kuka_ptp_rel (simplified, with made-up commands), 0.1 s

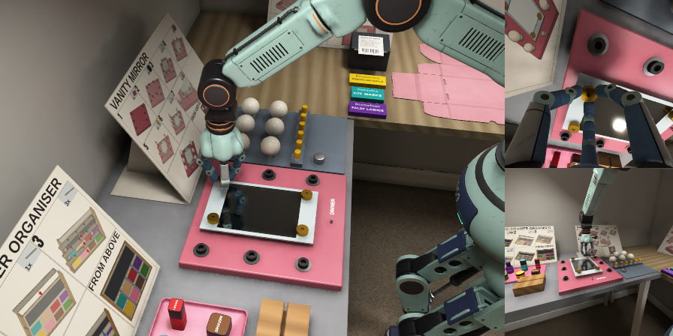R joints -5 50 72 -1 50 -163, 600 57 69, 0 0 -100, -98 19 0, 20, tips 0 -19 147, 17 10 147, -13 8 146. Torso joints 277. Base. Camera 407 822 841, 12 -72 -68, -99 -17 1

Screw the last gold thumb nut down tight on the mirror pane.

PTP_REL {A1 -0.01, A2 0.18, A3 -0.03, A4 0.00, A5 -0.14, A6 0.01}
GRIP(4.6)
